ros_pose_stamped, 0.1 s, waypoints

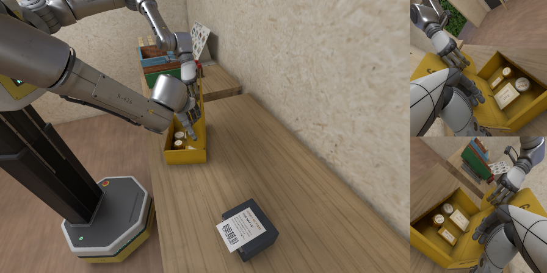R 674 -100 185, 25 0 -97, 0 100 0, 58, tips 9 -7 133, 25 67 136, 7 67 135, -11 78 131. L 672 113 185, 26 0 -97, 0 100 0, 51, tips 11 -2 134, 25 -67 135, 6 -71 135, -11 -75 131. Base. Camera 737 -632 614, -3 74 -67, 100 -1 -6
right_pose: {position: {x: 0.6735, y: -0.1000, z: 0.1850}, orientation: {x: 0.000, y: 0.992, z: 0.001, w: 0.128}}
right_gripper: {position: 0.0577}
right_thumb: {thumb_x: 0.0093, thumb_y: -0.0070, thumb_z: 0.1329}
right_index: {index_x: 0.0246, index_y: 0.0666, index_z: 0.1357}
right_middle: {middle_x: 0.0067, middle_y: 0.0672, middle_z: 0.1355}
right_ring: {ring_x: -0.0108, ring_y: 0.0779, ring_z: 0.1313}
left_pose: {position: {x: 0.6724, y: 0.1133, z: 0.1851}, orientation: {x: 0.000, y: 0.991, z: 0.000, w: 0.131}}
left_gripper: {position: 0.0513}
left_thumb: {thumb_x: 0.0106, thumb_y: -0.0016, thumb_z: 0.1335}
left_index: {index_x: 0.0247, index_y: -0.0674, index_z: 0.1354}
left_middle: {middle_x: 0.0063, middle_y: -0.0708, middle_z: 0.1349}
left_ring: {ring_x: -0.0109, ring_y: -0.0753, ring_z: 0.1314}
base: {forward: 0.0000, left: 0.0000, turn_left: 0.000}

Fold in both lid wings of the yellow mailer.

right_pose: {position: {x: 0.6736, y: -0.0960, z: 0.1850}, orientation: {x: -0.005, y: 0.992, z: -0.001, w: 0.129}}
right_gripper: {position: 0.0391}
right_thumb: {thumb_x: 0.0098, thumb_y: -0.0038, thumb_z: 0.1340}
right_index: {index_x: 0.0246, index_y: 0.0606, index_z: 0.1357}
right_middle: {middle_x: 0.0067, middle_y: 0.0622, middle_z: 0.1355}
right_ring: {ring_x: -0.0118, ring_y: 0.0729, ring_z: 0.1313}
left_pose: {position: {x: 0.6724, y: 0.1093, z: 0.1851}, orientation: {x: 0.004, y: 0.991, z: 0.000, w: 0.131}}
left_gripper: {position: 0.0464}
left_thumb: {thumb_x: 0.0106, thumb_y: -0.0029, thumb_z: 0.1336}
left_index: {index_x: 0.0247, index_y: -0.0624, index_z: 0.1354}
left_middle: {middle_x: 0.0063, middle_y: -0.0668, middle_z: 0.1349}
left_ring: {ring_x: -0.0109, ring_y: -0.0703, ring_z: 0.1314}
base: {forward: -0.0003, left: 0.0004, turn_left: 0.000}
